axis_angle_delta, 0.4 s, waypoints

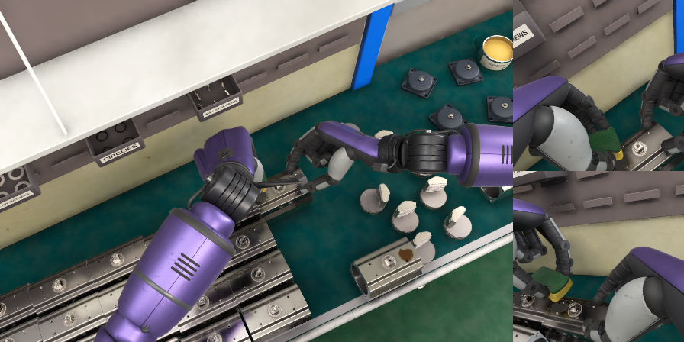R 854 -133 117, 5 71 -70, 100 -7 -1, 19, tips 28 50 217, 27 115 219, 11 77 116, -18 73 103, -38 71 94. L 899 -20 168, -3 -17 -98, -98 21 -1, 44, tips 26 -43 218, 42 -113 220, 11 -114 220, -17 -71 113, -37 -69 102. Camera 420 196 1322, 38 -18 -91, -50 -87 -3

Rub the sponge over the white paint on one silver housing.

right position: -0.2 0.1 -0.8; rotation: -0.34 0.93 0.13 1.1; gripper: 1.7; thumb: -0.1 0.1 0.0; index: -0.1 -0.2 -0.1; middle: 0.0 0.0 0.0; ring: 0.0 0.0 0.0; little: 0.1 -0.1 0.1
left position: 3.2 -2.4 -2.0; rotation: 0.20 -0.17 -0.96 11.9; gripper: 2.9; thumb: 0.0 -0.7 -0.1; index: -0.1 0.3 -0.1; middle: 0.0 0.3 -0.1; ring: 0.0 0.0 0.0; little: 0.1 0.0 0.0
